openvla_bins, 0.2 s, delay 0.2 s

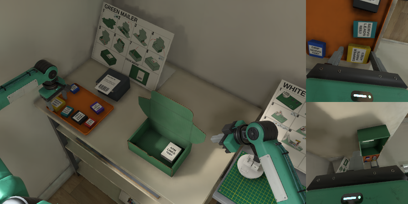R 227 135 1072, -51 20 84, -59 63 -50, 0. L -439 2 1361, -1 63 78, -58 63 -52, 74. Base. Camera 1896, 0 -62 -78

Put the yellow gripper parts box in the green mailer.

128 128 128 128 128 128 0 128 130 130 128 128 128 173 128 128 128
